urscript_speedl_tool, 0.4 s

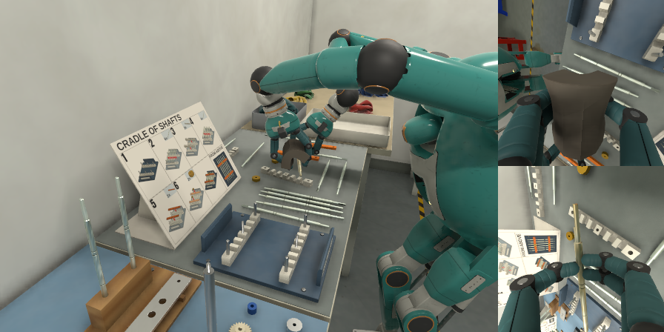R 163 429 1014, -61 79 0, 79 61 -8, 2, tips 0 -11 128, 12 9 129, -12 9 130. L 133 379 813, 40 92 -4, -91 40 10, 25, tips 0 22 146, 12 -20 147, -12 -20 147. Base. Camera 554, 0 43 90, 100 -1 0

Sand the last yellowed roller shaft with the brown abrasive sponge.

speedl(in_tool([0.000, 0.000, 0.000, 0.00, 0.00, 0.00]), a=5) # right
rq_move(255) # right
set_thumb([0.000, 0.000, 0.000]) # right
set_index([0.000, 0.000, 0.000]) # right
set_middle([0.000, 0.000, 0.000]) # right
speedl(in_tool([0.000, 0.000, 0.000, 0.00, 0.00, 0.00]), a=5) # left
rq_move(212) # left
set_thumb([0.000, 0.000, 0.000]) # left
set_index([0.000, 0.000, 0.000]) # left
set_middle([0.000, 0.000, 0.000]) # left
set_base([0.142, 0.012, 0.296])
